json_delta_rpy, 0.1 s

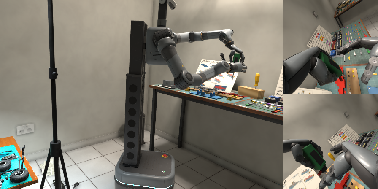R 604 77 1043, 17 97 -18, 98 -15 12, 96, tips 17 -13 122, 29 106 123, 6 107 125, -18 107 121. L 620 142 1074, 0 1 -100, -98 18 0, 36, tips 17 -19 123, 26 -71 124, 6 -71 125, -16 -87 121. Base. Camera 148 -1550 1135, -13 97 -21, 99 15 5

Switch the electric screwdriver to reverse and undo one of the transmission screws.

{"left": {"grip": 0.22}}
